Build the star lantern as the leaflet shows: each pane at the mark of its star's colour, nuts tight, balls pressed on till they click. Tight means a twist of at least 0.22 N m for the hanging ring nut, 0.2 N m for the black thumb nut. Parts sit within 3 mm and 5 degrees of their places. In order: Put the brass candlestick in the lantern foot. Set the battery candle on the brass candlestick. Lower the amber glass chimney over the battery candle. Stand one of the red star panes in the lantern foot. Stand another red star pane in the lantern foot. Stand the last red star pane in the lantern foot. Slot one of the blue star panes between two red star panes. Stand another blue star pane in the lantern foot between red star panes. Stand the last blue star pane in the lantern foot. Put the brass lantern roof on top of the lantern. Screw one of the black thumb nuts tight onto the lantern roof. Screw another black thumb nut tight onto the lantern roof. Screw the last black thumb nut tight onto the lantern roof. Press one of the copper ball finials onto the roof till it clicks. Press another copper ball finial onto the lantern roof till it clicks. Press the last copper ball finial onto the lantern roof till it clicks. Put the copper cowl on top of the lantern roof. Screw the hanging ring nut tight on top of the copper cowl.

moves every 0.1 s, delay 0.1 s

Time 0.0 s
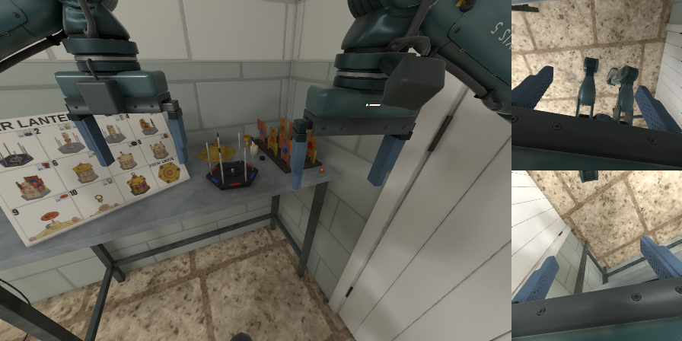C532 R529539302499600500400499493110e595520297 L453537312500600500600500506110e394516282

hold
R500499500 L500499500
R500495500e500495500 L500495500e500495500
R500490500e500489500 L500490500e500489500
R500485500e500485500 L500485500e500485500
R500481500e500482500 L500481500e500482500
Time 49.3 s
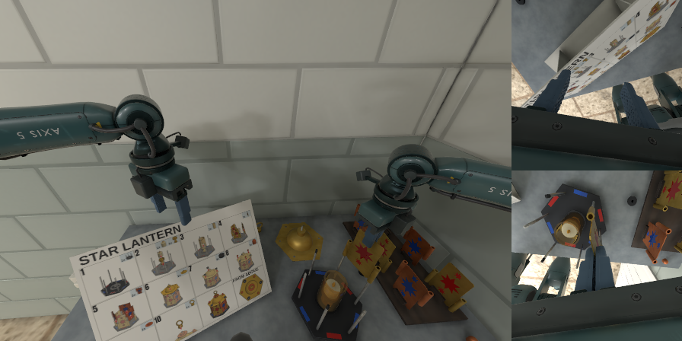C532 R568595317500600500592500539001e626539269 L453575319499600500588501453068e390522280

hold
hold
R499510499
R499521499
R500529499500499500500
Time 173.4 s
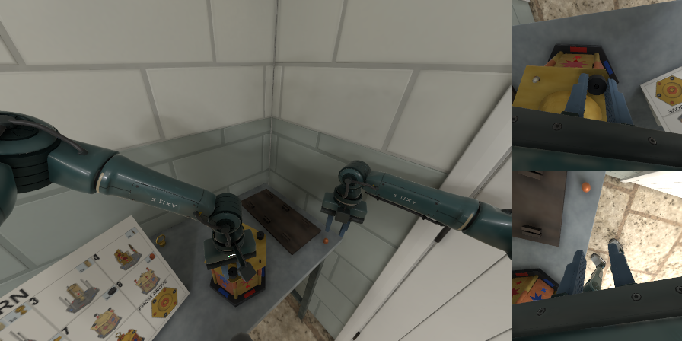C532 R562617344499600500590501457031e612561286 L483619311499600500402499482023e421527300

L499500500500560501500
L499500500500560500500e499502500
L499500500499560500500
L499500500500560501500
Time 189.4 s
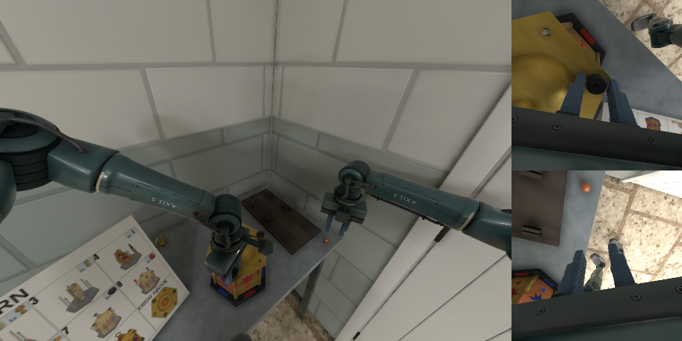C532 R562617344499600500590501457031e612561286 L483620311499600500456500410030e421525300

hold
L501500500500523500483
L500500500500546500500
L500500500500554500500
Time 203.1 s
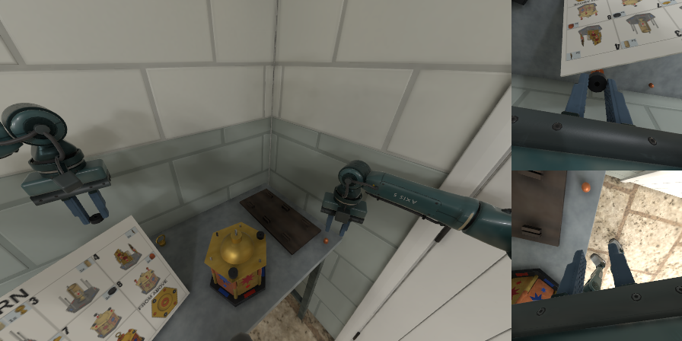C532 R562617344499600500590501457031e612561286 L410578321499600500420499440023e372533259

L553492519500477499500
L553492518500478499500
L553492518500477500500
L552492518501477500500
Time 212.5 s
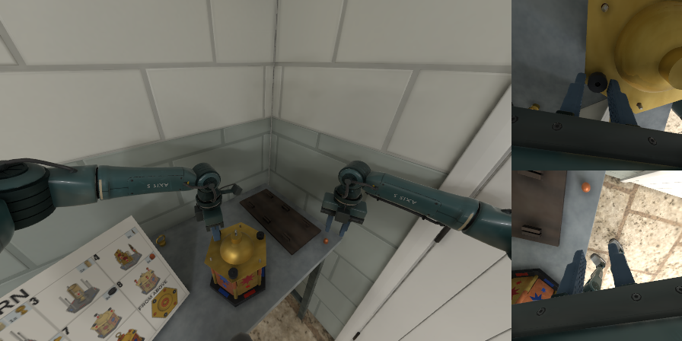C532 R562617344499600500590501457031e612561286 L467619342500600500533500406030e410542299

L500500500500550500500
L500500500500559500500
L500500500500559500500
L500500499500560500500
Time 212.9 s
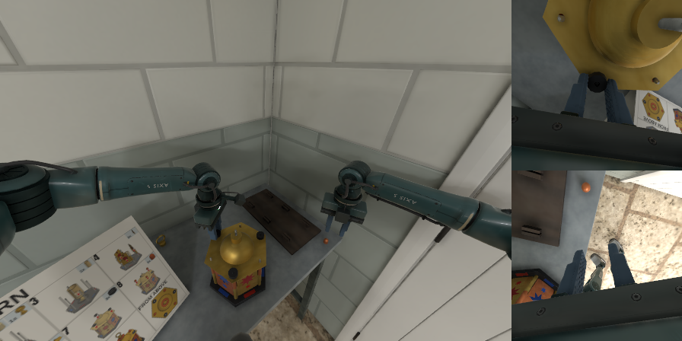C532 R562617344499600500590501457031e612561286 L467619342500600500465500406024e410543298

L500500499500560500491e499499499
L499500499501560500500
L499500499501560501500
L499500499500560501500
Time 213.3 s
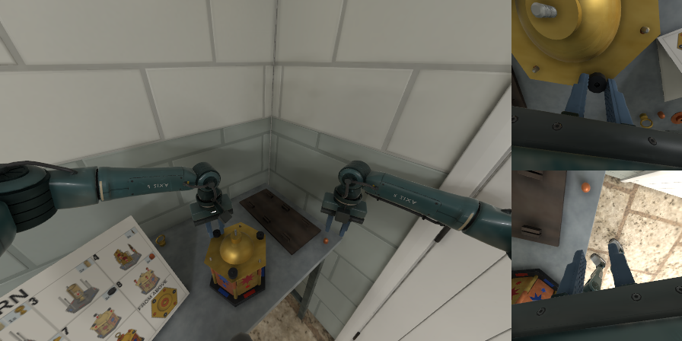C532 R562617344499600500590501457031e612561286 L467619342501600500405501468023e409544298

L498500498500560501500
L498500498500559500500
L497500498500560501500
L497500499500560501500e499499500
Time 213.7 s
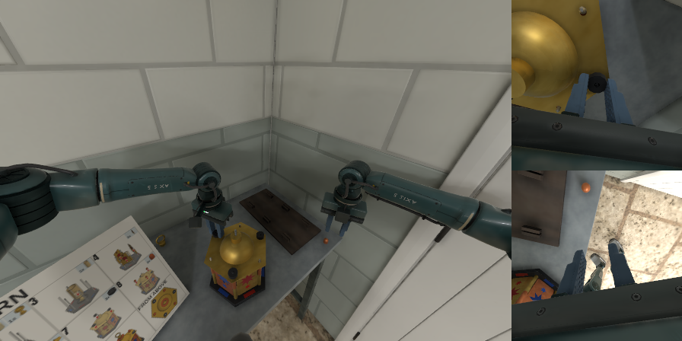C532 R562617344499600500590501457031e612561286 L467619342501600500416501554023e409545298

L497500499500559501500
L497500499500559501500
L497500499500560501500
L496500499501559501500
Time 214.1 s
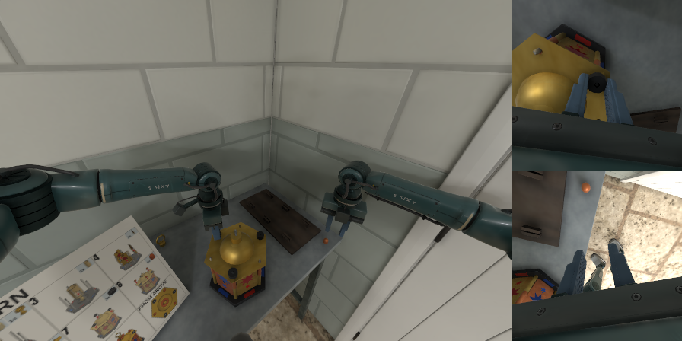C532 R562617344499600500590501457031e612561286 L467619342501600500489501599023e409545298

L496500500501560500500
L496500500501559501500e499497500
L496500500501559501500
L497500501501560501500
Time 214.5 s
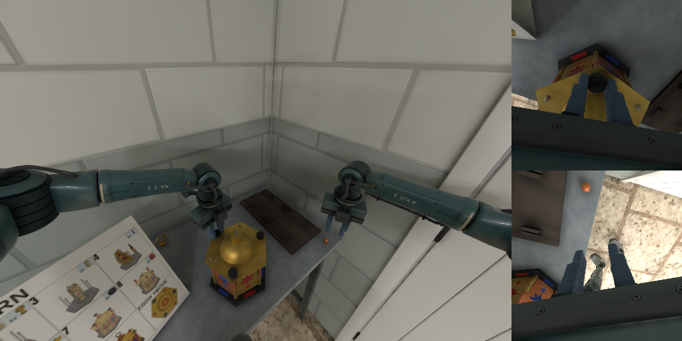C532 R562617344499600500590501457031e612561286 L467619342501600500570499571023e409546298

L497500501501560501500
L497500501501559501500
L497500501501560501500
L498500501501559501500
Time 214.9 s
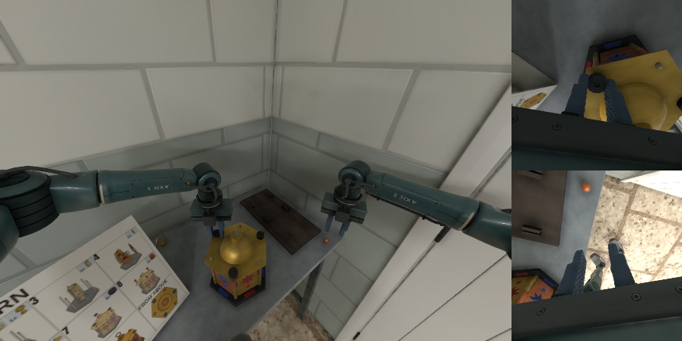C532 R562617344499600500590501457031e612561286 L467619341501600500599499489023e409546298

L498500501501551501515
L498500501500510500507
L499500501500466500500e500496500
L500500500500445500500
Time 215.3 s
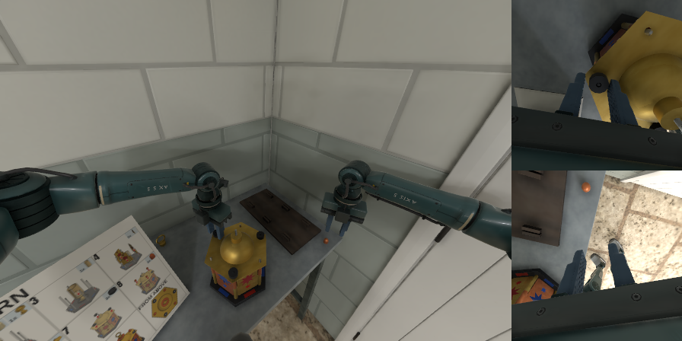C532 R562617344499600500590501457031e612561286 L467619342501600500588499452030e409547298

L501500500500441500500
L500500500499440500500
L500500500499440500500
L500500500500441500500
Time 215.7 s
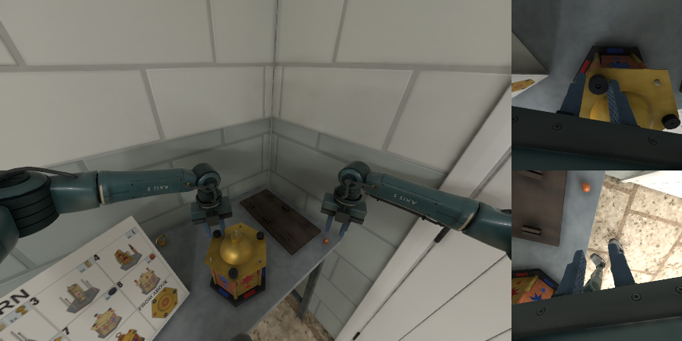C532 R562618344499600500590501457031e612561286 L467619342500600500593500537030e409546298

L500500500500441500500e501496501
L500500500500440500500
L500500500500440500500
L500500500499441500500
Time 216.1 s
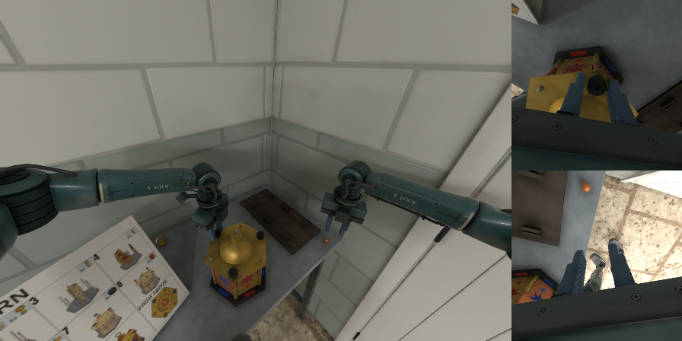C532 R562617344499600500590501457031e612561286 L467619342500600500529500596030e409545298

L500500500499440499500
L500500500500440500500
L500500499500440500500e499497500
L500500500500441500500
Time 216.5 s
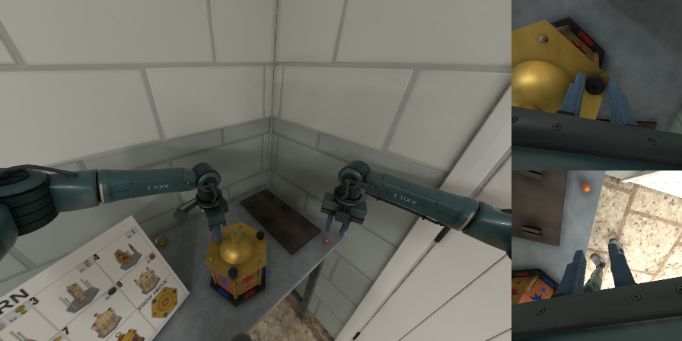C532 R562617344499600500590501457031e612561286 L467619342500600500444500583030e409545298

L500500500500440500500
L500500500500440500500
Re500501500 L500500500499441500500e501496500
L500500500499440500500
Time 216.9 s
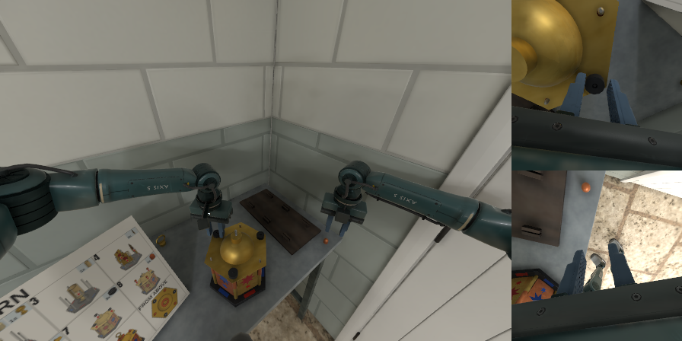C532 R562617344499600500590501457031e612561286 L467619342500600500400500508030e409545298

L500500501500440500500
L500500500500440500500
L500500500500441500500
L500500500500441500500
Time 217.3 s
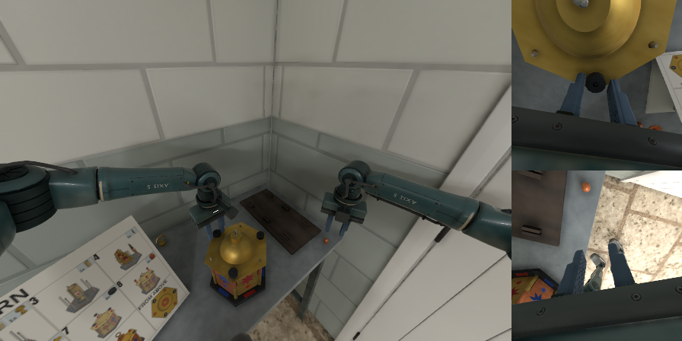C532 R562617344499600500590501457031e612561286 L467619342500600500431500427030e410544298

L500500500499441500500e501495500
L500500500499440500500
L500500500500444500500
L500500500500465500500
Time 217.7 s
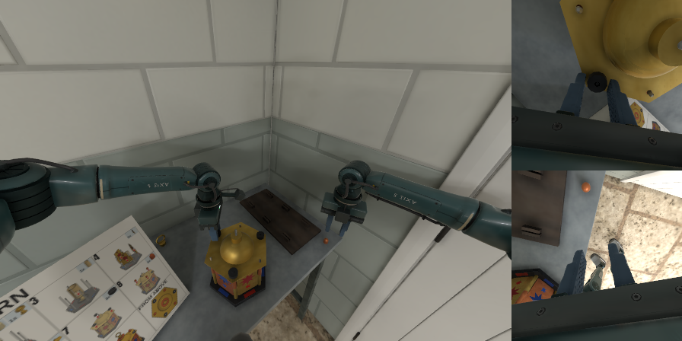C532 R562617344499600500590501457031e612561286 L467619342500600500513500401030e410542299

L500499500500488500500
hold
hold
L500500500500525500488
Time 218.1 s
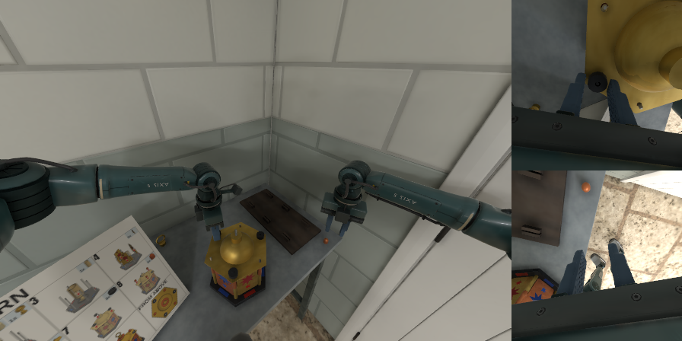C532 R562617344499600500590501457031e612561286 L467619342500600500533500406030e410542299

L500500500500550500500
L500501500500559500500
L500501500500559500500
L500501499500560500500
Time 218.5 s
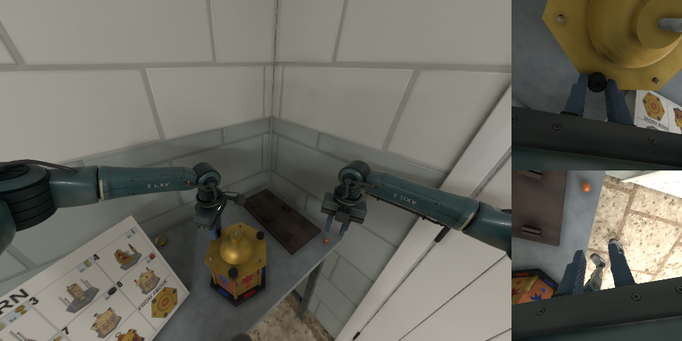C532 R562617344499600500590501457031e612561286 L467619342500600500465500406025e410543298

L500501499500560500490
L499501499500560500500
L499501498501559500500e500498500
L499501498501560500500
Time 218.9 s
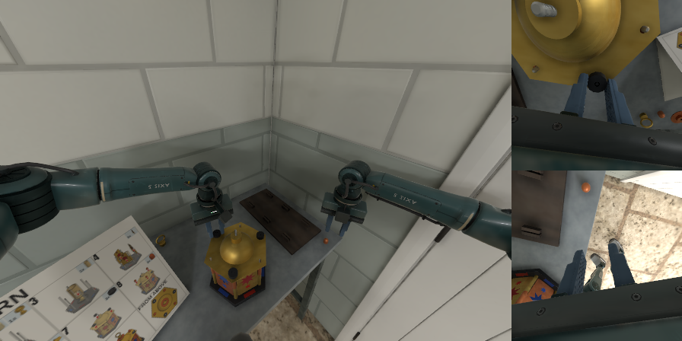C532 R562617344499600500590501457031e612561286 L467619342500600500405500468024e410544298

L498501498500560500500
L498501498499559501500
L497501498500559501500
L498501499500559501500
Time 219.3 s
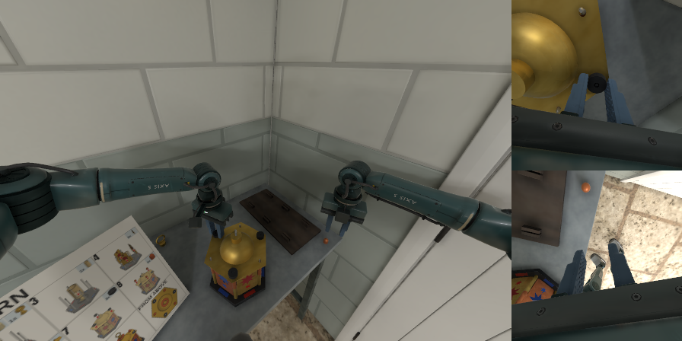C532 R562617344499600500590501457031e612561286 L467619342500600500416500554023e410545298

L498501500500560500500
L498501500500560500500
L498501500501560500500
L498500500501560501500
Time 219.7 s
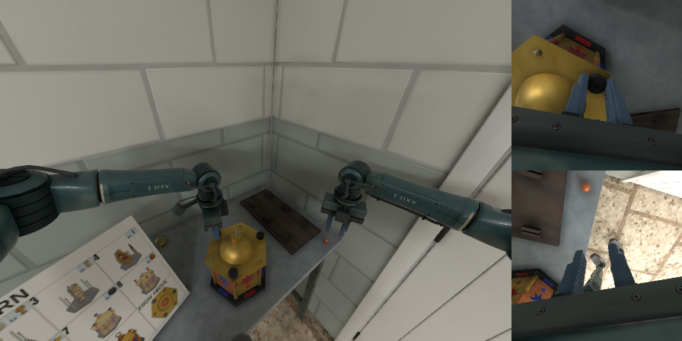C532 R562617344499600500590501457031e612561286 L467619342501600499489501599023e409546298

L498500500501559501500e500496501
L498500500501560501500
L498500500500560500500
L498500500500559500500
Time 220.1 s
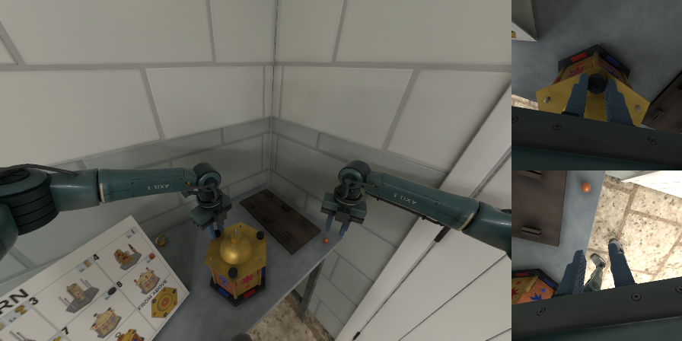C532 R562617344499600500590501457031e612561286 L467619342500600500571500570023e409545298

L498500500501559500500
L498500500501559500500
L498500500501559501500
L498500500500559501500
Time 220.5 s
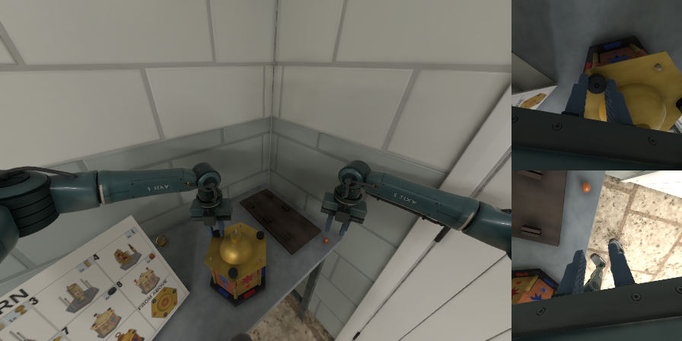C532 R562617344499600500590501457031e612561286 L467619342501600500599499490023e409546298

L498500500500552501515
L498500500500510501507e500496500
L499500500500466500500
L500500500500445500500
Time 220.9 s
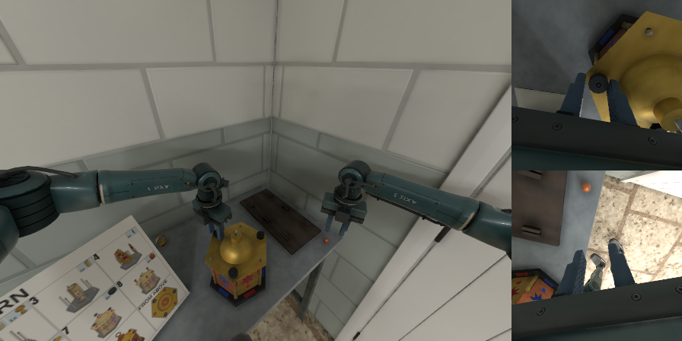C532 R562617344499600500590501457031e612561286 L467619342500600500588500452030e409546298

L500501499499440500500
L500500500499440500500
L500500500500441500500
L500500500500441500500e501497501
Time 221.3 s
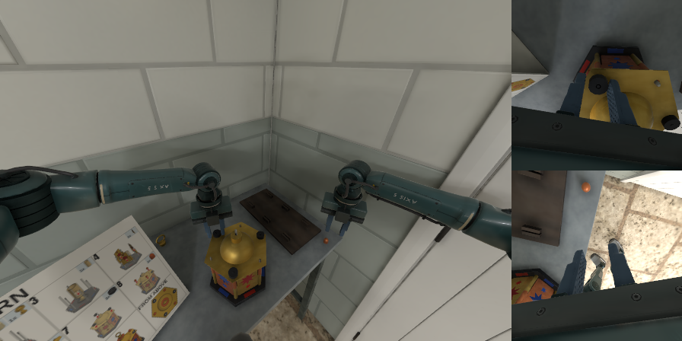C532 R562617344499600500590501457031e612561286 L467619342500600500592500538030e409546298

L500500500500440500500
L500499500500440500500
L500500500500441500500
L500500500500441500500
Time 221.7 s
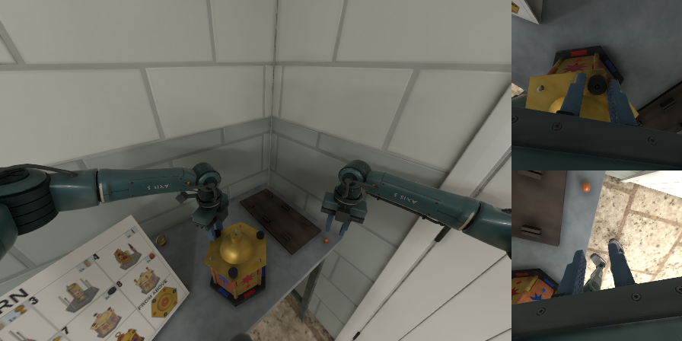C532 R562617344499600500590501457031e612561286 L467619342500600500528500596030e409545298

L500500500500441499500
L500500500500441499500e499497500
L499500500499440500500
L500500500499440500500
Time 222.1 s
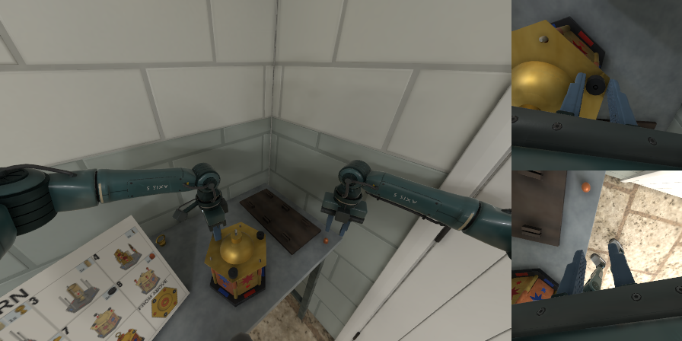C532 R562617344499600500590501457031e612561286 L467619342500600500444500583030e409545298

L501500500500441500500
L500500500500440500500
L500500500500440500500e501497501
L500500500499440500500
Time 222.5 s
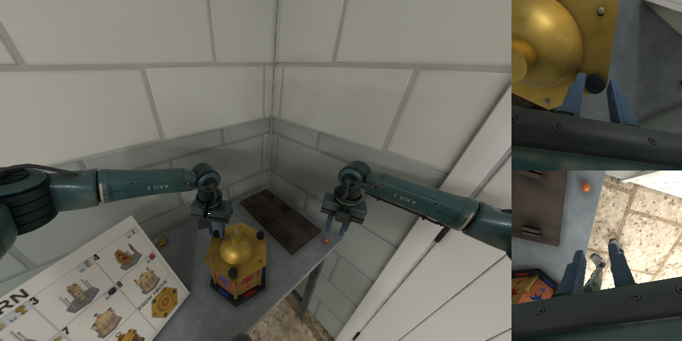C532 R562617344499600500590501457031e612561286 L467619342500600500400500507030e409545298

L500500501500441500500
L500501500500441500500
Re500500501 L500500500500441500500e501496500
L500500500499440500500
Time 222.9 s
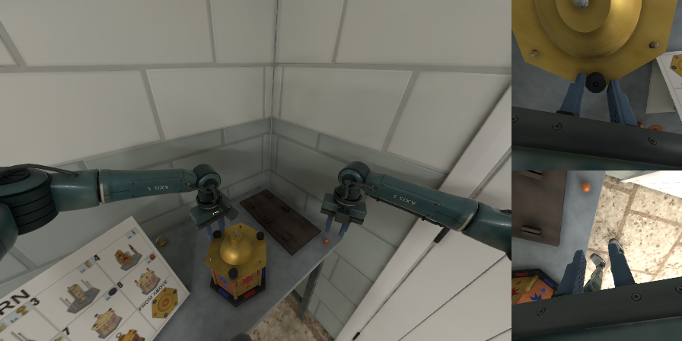C532 R562618344499600500590501457031e612561286 L467620342500600500431500427030e410545298

L500499500499440500500
L500500500500441500500
L500500499500445500500
L500500500500465500500
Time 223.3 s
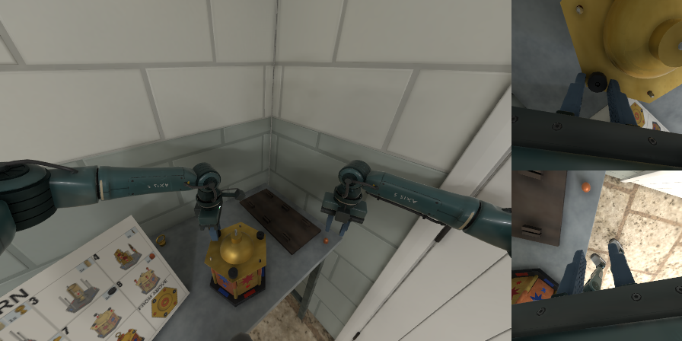C532 R562617344499600500590501457031e612561286 L467619342500600500513500401030e410543299

L500500500500487500500
hold
hold
L500500500500525500488
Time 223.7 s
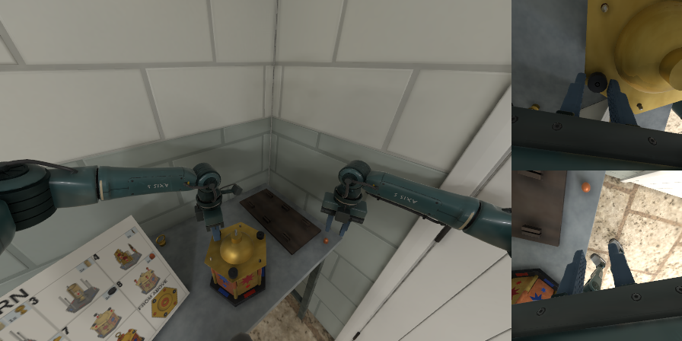C532 R562617344499600500590501457031e612561286 L467619342500600500533500406030e410543299

L500500500500550500500e500500500
L500500500500559500500
L500500500500560500500
L500500499500559500500
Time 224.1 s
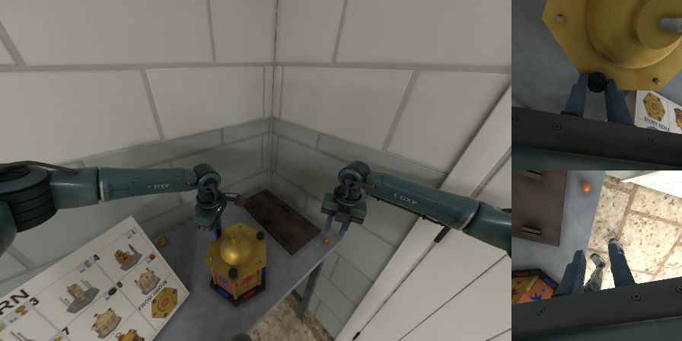C532 R562618344499600500590501457031e612561286 L467619342500600500465500406024e410544298

L500500499500560500500
L499500499500560500490
L499500499501560500500e498500500
L498500499501560500500
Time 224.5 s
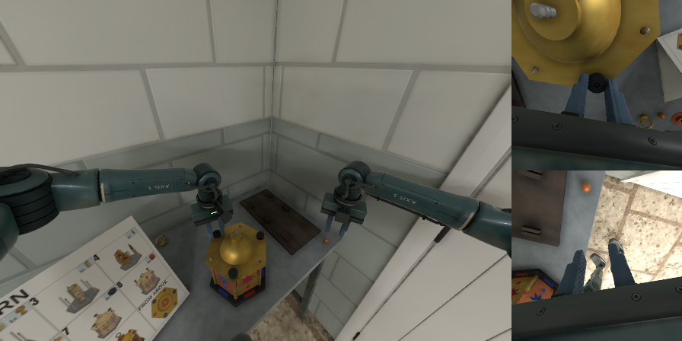C532 R562618344499600500590501457031e612561286 L467619342501600500405500468023e410545298

L498500499501560500500
L498500499500560501500
L498500499500560501500
L497500499500559501504
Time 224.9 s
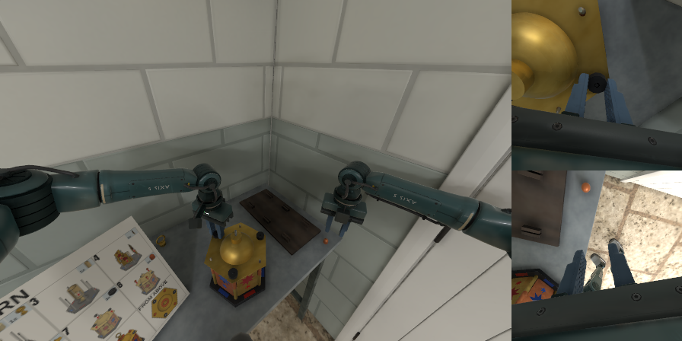C532 R562618344499600500590501457031e612561286 L467620342501600500416501554023e409546298

L497500499501559501500e499498500
L497500499501559501500
L497500499500559501500
L497500500500559501500
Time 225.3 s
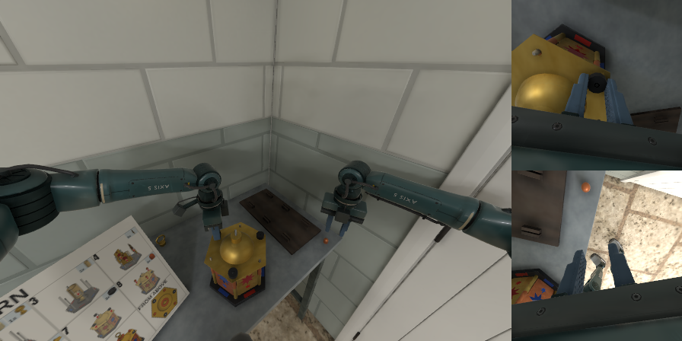C532 R562617344499600500590501457031e612561286 L467619342501600500489500599023e409545298

L497500500501560501500
L497500500501560501500
L497500500501560501500
L497500500500559500500
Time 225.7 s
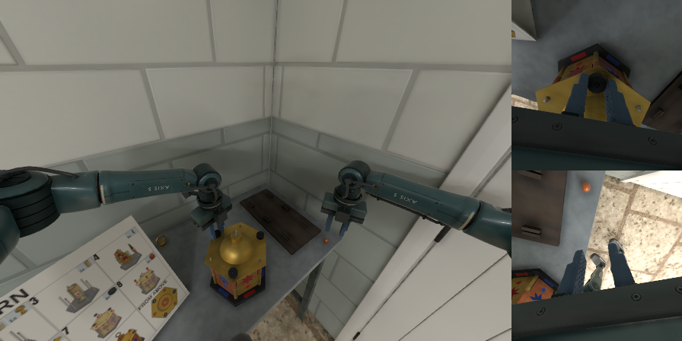C532 R562617344499600500590501457031e612561286 L467619342501600500571500570023e409546298

L497500501500560500500e501498501
L497500501501559501500
L497500501501559501500
L498500501501560500500
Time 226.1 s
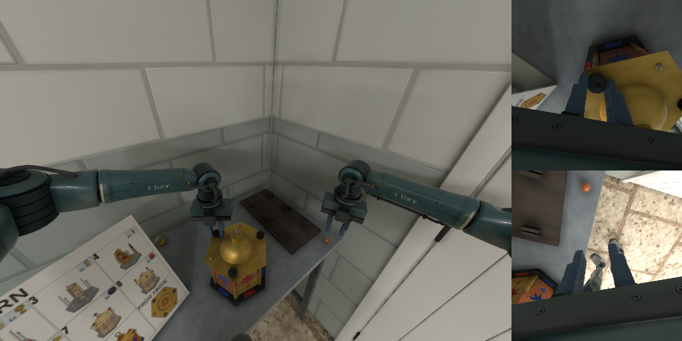C532 R562617344499600500590501457031e612561287 L467619342501600500599499489023e409546298

L498500501501552500515
L498500501500511501507
L499500500500468501500
L500500500500447500500e500498500
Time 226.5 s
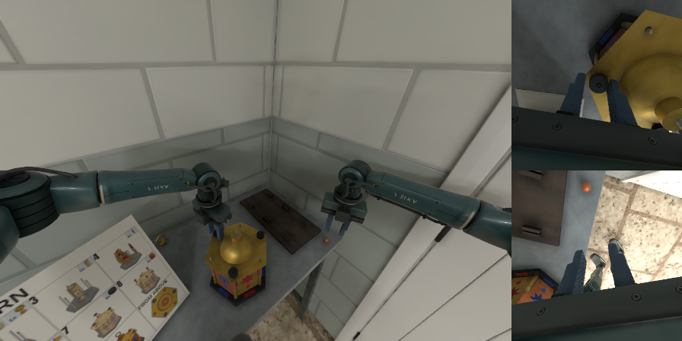C532 R562617344499600500590501457031e612561286 L467619342500600499587500451030e409546298

L500500500500443500500
L500500500500443500500
L500500500500443500500
L500499500500443500500e500496501
